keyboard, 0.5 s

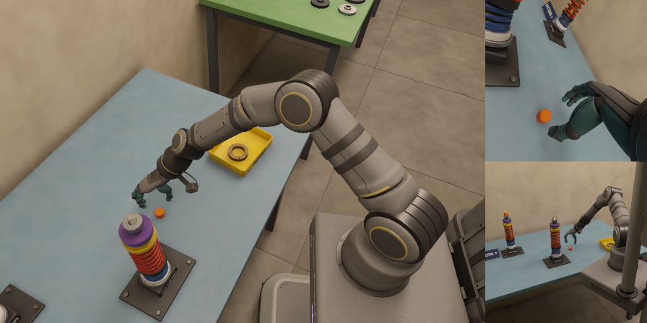R -198 794 468, 0 100 0, -97 0 -23, 51, tips 12 8 104, 20 71 105, 5 71 105. Base. Camera 852, 3 80 60, 100 -4 0

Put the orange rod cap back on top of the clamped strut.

> d4 f23 s8 x11 thumb 0 7 0 index 0 -5 0 middle 0 -5 0
